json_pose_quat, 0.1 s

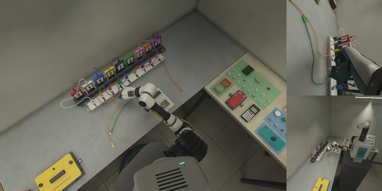R 466 -238 96, 44 -11 -89, 53 83 16, 7, tips 17 31 106, 18 63 108, 6 43 74, -10 41 66, -22 39 60. Base. Camera 96 -7 1143, 26 -28 -93, -72 -69 1
{"arm": {"position": [0.466, -0.238, 0.096], "rotation": [0.234, 0.289, 0.928, 0.013], "gripper": 0.007, "thumb": [0.017, 0.031, 0.106], "index": [0.018, 0.063, 0.108], "middle": [0.006, 0.043, 0.074], "ring": [-0.010, 0.041, 0.066], "little": [-0.022, 0.039, 0.060]}, "base": [0.000, 0.000, 0.000]}

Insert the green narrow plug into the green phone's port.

{"arm": {"position": [0.466, -0.242, 0.094], "rotation": [0.233, 0.290, 0.928, 0.012], "index": [0.017, 0.063, 0.107], "little": [-0.021, 0.039, 0.060]}, "base": [0.008, 0.048, -0.026]}
